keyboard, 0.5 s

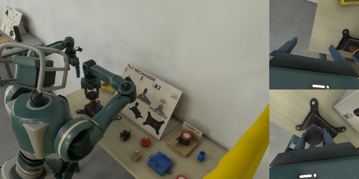R -219 805 1037, 0 100 0, 100 0 10, 53. L -374 762 1233, 0 100 0, 70 0 -71, 110. Base. Camera 926, 3 58 81, 100 -5 0

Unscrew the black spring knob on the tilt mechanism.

R> q1 z15
